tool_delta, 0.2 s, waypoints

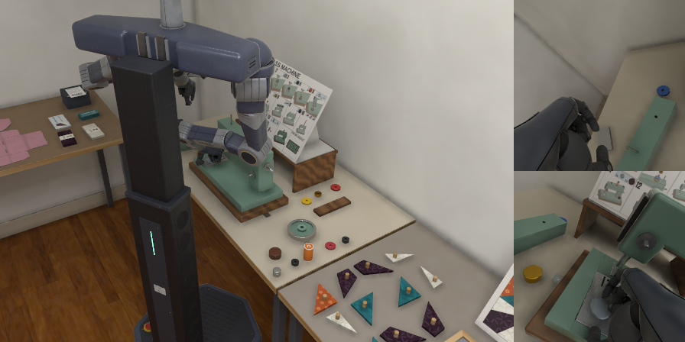R -183 1039 1613, -10 98 19, 84 -2 55, 29, tips 15 16 107, 16 77 108, 6 44 74, -10 40 66, -21 39 59. L -273 887 1834, 0 100 0, -13 0 -99, 12, tips 17 -28 106, 18 -66 108, 6 -44 74, -10 -40 66, -22 -39 59. Base. Camera 1879, 0 56 83, 100 -1 0

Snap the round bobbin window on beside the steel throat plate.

R500511497502500502488t502514499i501491501m500500500r500500500l500500500 L501499501500500500499t500500500i500500500m500500500r500500500l500500500 B500500500
